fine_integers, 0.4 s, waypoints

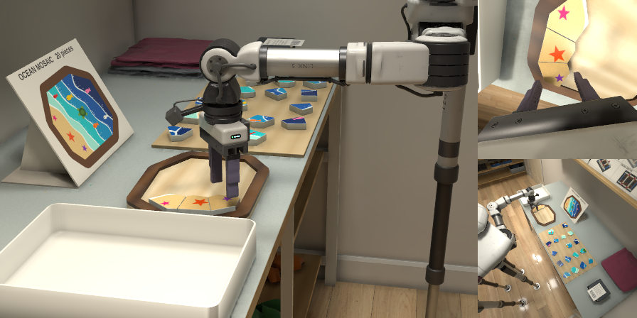R 735 241 62, 0 0 -100, 23 -97 0, 63. Base. Camera 939 1526 626, -16 -91 -37, -98 18 -2
73496,24092,6215,-31192,-3576,-44,6314,0,0,0

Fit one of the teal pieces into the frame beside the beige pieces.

70922,8843,7023,-30775,-6163,21,5914,-3,11,0
